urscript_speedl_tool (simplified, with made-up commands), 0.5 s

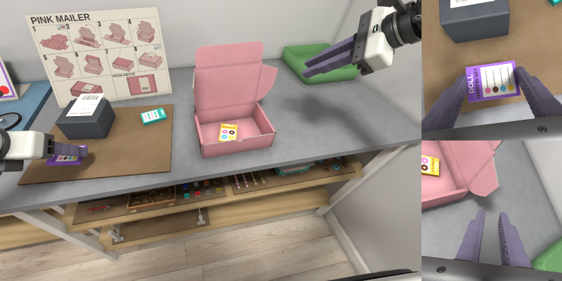R 264 251 479, -46 71 53, 35 -41 84, 22. L -371 382 294, -2 84 55, 100 0 4, 78. Base. Head -9 49. Camera 1257, 0 75 66, 100 0 0

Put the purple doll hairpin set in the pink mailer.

right: speedl(in_tool([0.000, 0.000, 0.000, 0.00, 0.00, 0.00]), a=5)
right: rq_move(212)
left: speedl(in_tool([0.075, 0.202, -0.053, -0.05, 0.00, 0.08]), a=5)
left: rq_move(109)
set_base([0.000, 0.000, 0.000])
set_head([0.00, 0.00])
